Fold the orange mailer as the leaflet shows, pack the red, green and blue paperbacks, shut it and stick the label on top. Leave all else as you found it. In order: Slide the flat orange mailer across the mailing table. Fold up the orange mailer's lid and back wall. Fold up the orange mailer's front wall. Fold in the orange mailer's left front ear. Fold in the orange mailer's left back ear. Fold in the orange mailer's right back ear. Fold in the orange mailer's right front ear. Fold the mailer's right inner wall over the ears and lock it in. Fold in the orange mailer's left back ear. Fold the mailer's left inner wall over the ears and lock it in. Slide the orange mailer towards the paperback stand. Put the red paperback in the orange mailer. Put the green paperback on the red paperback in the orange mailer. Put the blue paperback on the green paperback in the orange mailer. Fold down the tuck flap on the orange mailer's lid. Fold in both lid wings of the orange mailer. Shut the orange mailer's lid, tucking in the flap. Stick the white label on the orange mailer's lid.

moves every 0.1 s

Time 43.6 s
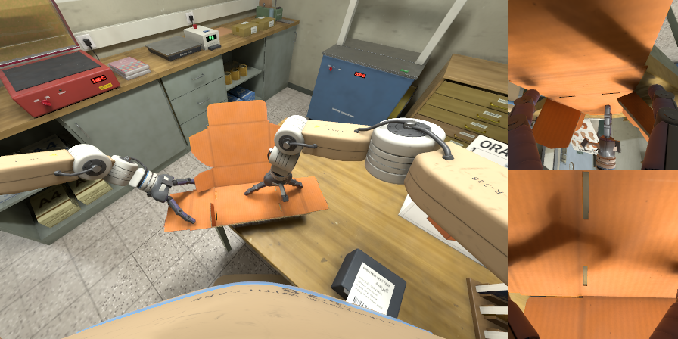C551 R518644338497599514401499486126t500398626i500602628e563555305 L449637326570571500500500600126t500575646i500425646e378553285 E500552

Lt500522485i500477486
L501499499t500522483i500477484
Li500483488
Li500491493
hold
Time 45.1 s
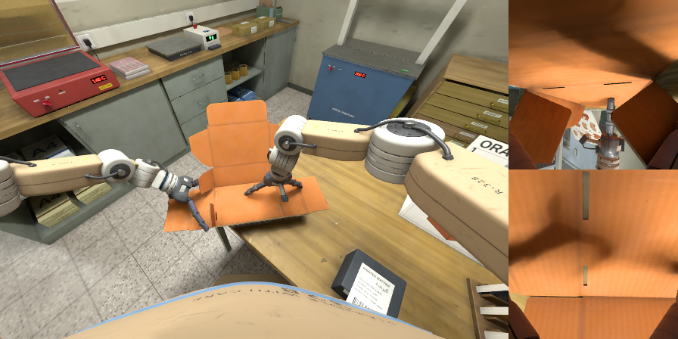C551 R518644338497599514401499486126t500398626i500602628e563555304 L465638325577563498502501600126t500602626i500398629e384560288 E500552

L508486484504495493500
Ri500491507 L512488492503491493500
L513492501501488493500i500501500
L508494504499492495500t500496503i500506505
Ri500490508 L502495505498497497500i500506505
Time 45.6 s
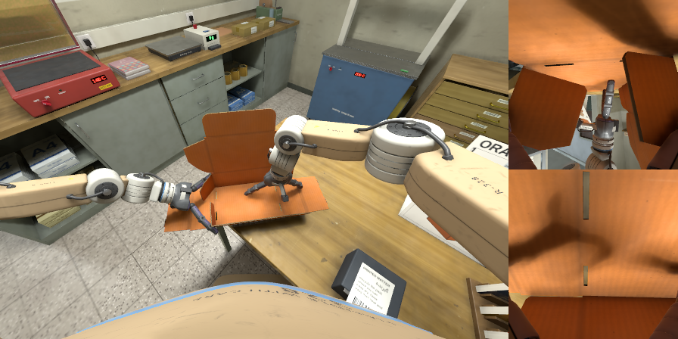C551 R519644339497599514401499486126t500398626i500603628e563555305 L470633323584554511488499599126t500601626i500399630e379563281 E500552

L500496504t500495504i500506505
L500497501499500500500i500506504
L500497500
Ri500489509 L500497500t500498502i500505503
L500497499t500497502
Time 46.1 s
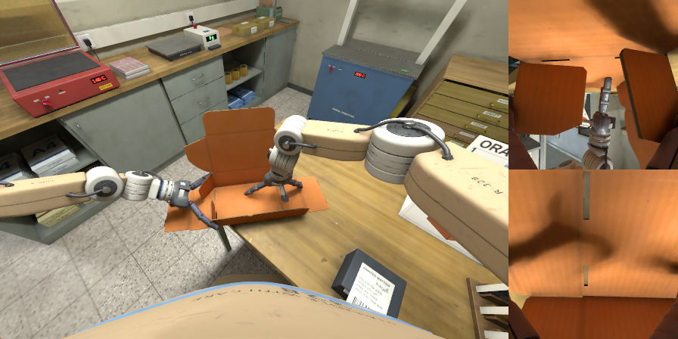C551 R519644338498599514401500486126t500399626i500604627e563555305 L469632324584553511487500599126t500597630i500404633e379563281 E500552

Ri500488509 L499497499t500496503i500504503
hold
Rt500507506i500487510 L499498499t500496503i500505503
L499498499i500506503
L499498499t500496503i500507504
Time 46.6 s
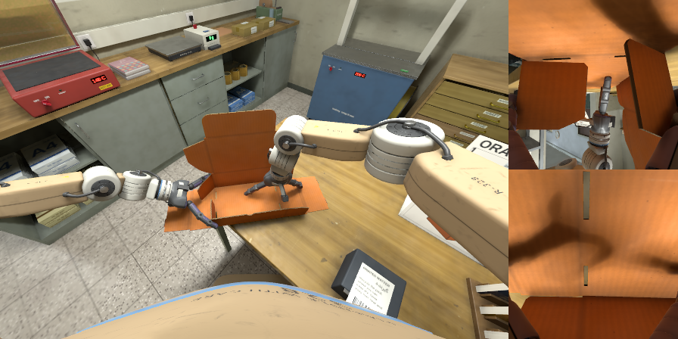C551 R518644338498599514401500486126t500398626i500603628e563555305 L469631324584553511487500599126t500593633i500408636e378562280 E500552

Lt500492505i500512505
Ri500487510 Lt500491506i500511505
Lt500491506i500512505
Ri500486510 L501499500t500492505i500510505
L501499500t500492504i500512505
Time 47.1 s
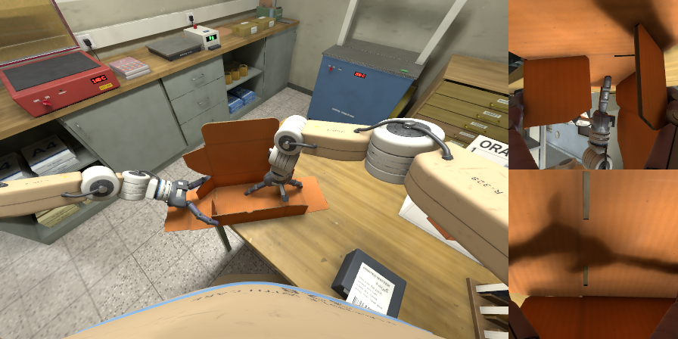C551 R518644339497599514401499486126t500398626i500603628e563555305 L468631324584553511487500599126t500585639i500417640e378562280 E500552

Lt500492504i500514506
Lt500492504i500516506
Lt500491504i500517507
Rt500508506 Lt500490504i500519507
Lt500489505i500520508
R502502497 Lt500489505i500522508
R502487497 Lt500488505i500524508
R509475498501496499500t500514511i500483510 Lt500487506i500526509
